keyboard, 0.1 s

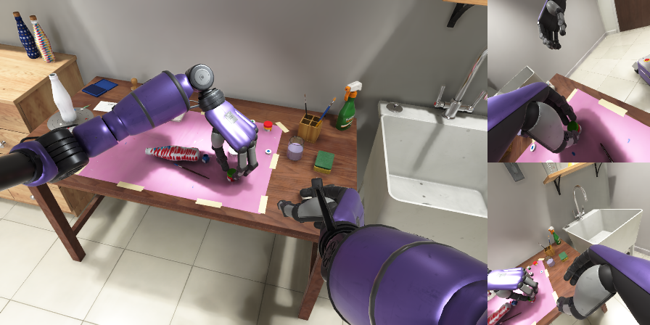R 159 657 552, -52 58 63, 83 17 53, 51, tips 26 43 217, 37 121 219, 7 121 220, -22 121 213, -48 125 191. L -15 836 844, 0 100 0, -84 0 55, 27, tips 26 -54 217, 42 -106 219, 11 -108 219, -17 -71 113, -37 -69 102. Camera 1614, 2 69 72, 100 -3 0

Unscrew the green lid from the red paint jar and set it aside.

L> f3 x16 thumb 0 2 1 ring 0 0 -2
